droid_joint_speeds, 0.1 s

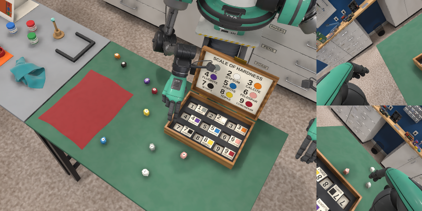R joints 22 10 -24 124 1 -102 26, 464 -104 168, 0 0 -100, 100 0 0, 96, tips 15 -12 123, 23 105 124, 6 106 125, -10 40 69, -21 38 63. L joints 25 51 1 111 55 -86 7, 503 347 233, 1 0 -100, -98 18 -1, 96, tips 15 12 123, 21 -106 124, 4 -106 125, -13 -107 122, -28 -104 102. Torso joints 284. Base. Camera 1065 26 1122, -51 -18 -84, -33 95 0

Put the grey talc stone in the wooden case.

[0.18, 0.29, 0.09, -0.14, 0.57, 0.19, -0.18, 0.12, 0.000, 0.047, 0.001, 0.000, -0.050, -0.002, 0.000, -0.049, 0.000, 0.000, 0.000, 0.000, 0.000, 0.000, 0.000, 0.01, 0.00, -0.02, 0.00, -0.01, 0.00, 0.00, 0.00, 0.000, 0.000, 0.000, 0.000, 0.000, 0.000, 0.000, 0.000, 0.000, 0.000, 0.000, 0.000, 0.000, 0.000, 0.000, 0.001, 0.000, 0.000, 0.00]
